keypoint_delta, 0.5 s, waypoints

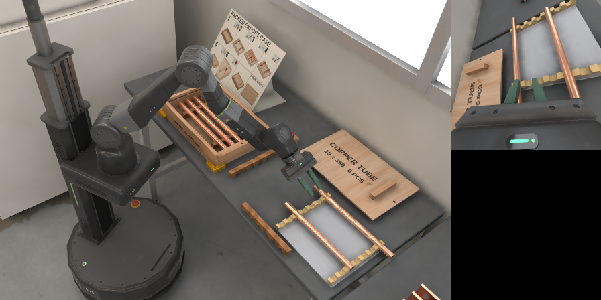R 332 1146 973, 59 68 -44, -78 35 -52, 25. Base. Camera 1225, 2 70 71, 100 -3 0

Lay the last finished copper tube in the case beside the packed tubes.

R584515404521477511527490512 B500500500
